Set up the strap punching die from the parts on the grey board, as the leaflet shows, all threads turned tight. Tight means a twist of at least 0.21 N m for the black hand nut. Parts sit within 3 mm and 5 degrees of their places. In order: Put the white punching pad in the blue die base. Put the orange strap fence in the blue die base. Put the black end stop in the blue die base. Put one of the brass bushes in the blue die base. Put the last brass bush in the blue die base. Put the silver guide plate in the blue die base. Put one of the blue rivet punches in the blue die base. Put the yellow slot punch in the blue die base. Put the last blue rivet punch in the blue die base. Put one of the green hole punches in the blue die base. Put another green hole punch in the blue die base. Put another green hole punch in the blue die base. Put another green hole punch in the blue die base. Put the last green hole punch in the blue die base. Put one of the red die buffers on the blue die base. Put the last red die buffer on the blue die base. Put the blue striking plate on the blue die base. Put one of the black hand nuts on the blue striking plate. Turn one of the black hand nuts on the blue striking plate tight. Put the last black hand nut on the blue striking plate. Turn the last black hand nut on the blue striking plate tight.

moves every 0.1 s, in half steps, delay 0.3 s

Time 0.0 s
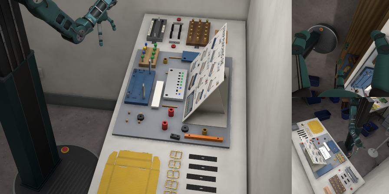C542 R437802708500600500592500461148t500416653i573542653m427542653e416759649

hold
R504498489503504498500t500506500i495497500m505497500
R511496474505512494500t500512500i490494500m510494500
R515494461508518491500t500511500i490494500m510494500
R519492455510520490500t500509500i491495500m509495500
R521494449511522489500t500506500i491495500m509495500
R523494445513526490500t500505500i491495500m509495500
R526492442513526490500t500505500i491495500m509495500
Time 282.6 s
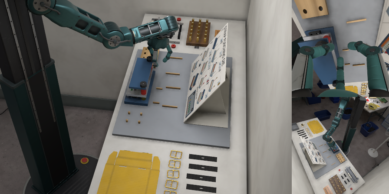C542 R510802649500600501567500426038t500476650i525515653m475514652e461739611

R470502503t500492503
R474504512t500491503
R479504519t500489503
R488504527t500488503
R499502531t500489503
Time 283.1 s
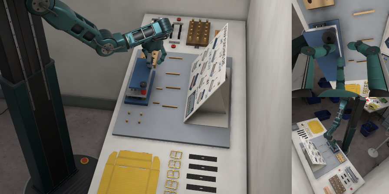C542 R503801646500600500567500426037t500478651i525515653m475514652e454745608

R509500531t500493502
R515500526
R520500520t500502499
R523500513t500505498
R524498505t500506498
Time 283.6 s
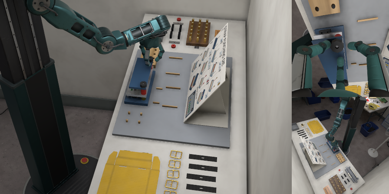C542 R502802653500600500568500426046t500464654i525515653m475514652e454745611

R523498497t500506499
R520500490t500506499
R517502482
R512500476t500507498
R502500470
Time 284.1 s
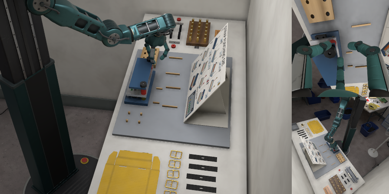C542 R508802655499600500568501426044t500467653i525515653m475514652e460738614

R491502469t500506498
R478502469
R471500475t500499500
R468500484t500496502
R468502494t500494502
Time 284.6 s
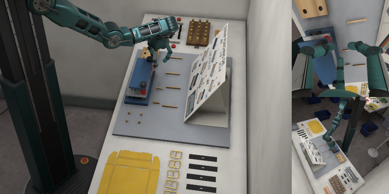C542 R510802649500600501567500426038t500477651i525515653m475514652e461739611

R470504500t500492503
R474504509t500490503
R479502519t500489503
R488502527t500488504
R496502531t500488503
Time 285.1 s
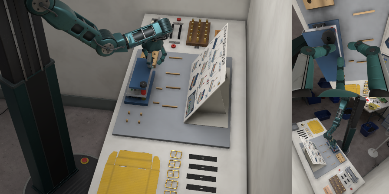C542 R503802646500600500567500426037t500478650i525515653m475514652e455745608

R500500523t500492502
R503500510
Rt500503500
Rt500506499
hold
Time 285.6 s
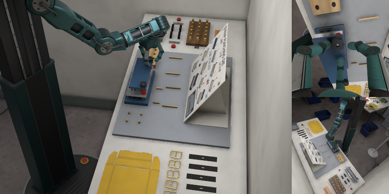C542 R501802651500600500568500427046t500464654i525515653m475514652e453746610

Rt500506498
R505500504t500506498
R513500513
R519500518t500506498
R526500518
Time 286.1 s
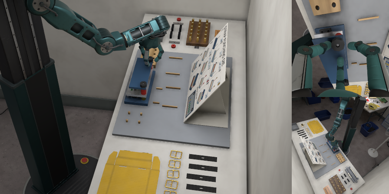C542 R500802651500600500568501426044t500468653i525515653m475514652e453746610

R529500511t500507498
R530498502
R527498492t500507498
R523498485t500507498
R515500476t500507498
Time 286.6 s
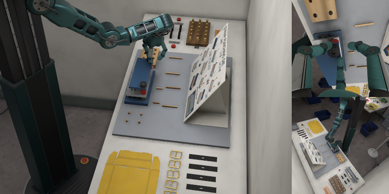C542 R505802655499600500568501426043t500469653i525515653m475514652e458740613

R507500472
R495500471
R487500473t500501500
R479502476t500497501
R473502481t500495502
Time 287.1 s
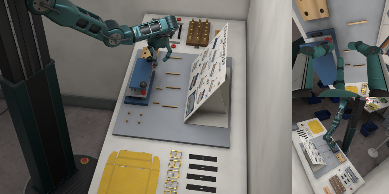C542 R510802651500600501567501426038t500476651i525515653m475514652e462737612

R470502490t500493502
R472500499t500492502
R473502508t500491503
R477502515t500490503
R483502523t500489503
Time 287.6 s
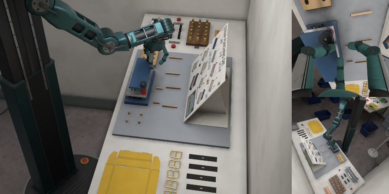C542 R505802646500600500567500426037t500478650i525515653m475514652e456744608

R490502530t500488503
R502500532t500491502
R513498530
R518500524t500501500
R521500517t500505499
